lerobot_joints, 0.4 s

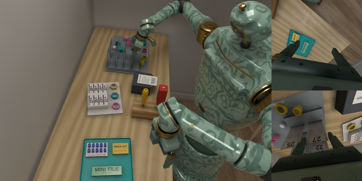R joints 94 97 -96 125 -135 81 -149, 395 -474 133, 30 -12 -95, 38 93 0, 74. L joints 117 45 -95 94 142 -118 89, 521 245 277, 0 0 -100, 0 100 0, 110. Torso joints 284. Base. Camera 761 548 955, -26 -63 -73, -95 30 8
{"right_j1.pos": 94.0, "right_j2.pos": 97.5, "right_j3.pos": -95.6, "right_j4.pos": 124.8, "right_j5.pos": -134.5, "right_j6.pos": 81.4, "right_j7.pos": -149.2, "right_grip.pos": 67, "left_j1.pos": 116.5, "left_j2.pos": 45.0, "left_j3.pos": -95.2, "left_j4.pos": 93.8, "left_j5.pos": 142.2, "left_j6.pos": -118.1, "left_j7.pos": 88.8, "left_grip.pos": 100, "t1.pos": 283.7, "forward.pos": 0.0, "left.pos": 0.0, "turn_left.pos": 0.0}

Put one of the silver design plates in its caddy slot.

{"right_j1.pos": 93.8, "right_j2.pos": 97.4, "right_j3.pos": -95.5, "right_j4.pos": 124.6, "right_j5.pos": -134.4, "right_j6.pos": 81.2, "right_j7.pos": -149.4, "right_grip.pos": 52, "left_j1.pos": 116.5, "left_j2.pos": 45.0, "left_j3.pos": -95.2, "left_j4.pos": 93.8, "left_j5.pos": 142.2, "left_j6.pos": -118.1, "left_j7.pos": 88.8, "left_grip.pos": 100, "t1.pos": 283.7, "forward.pos": 0.1, "left.pos": 0.0, "turn_left.pos": 0.0}
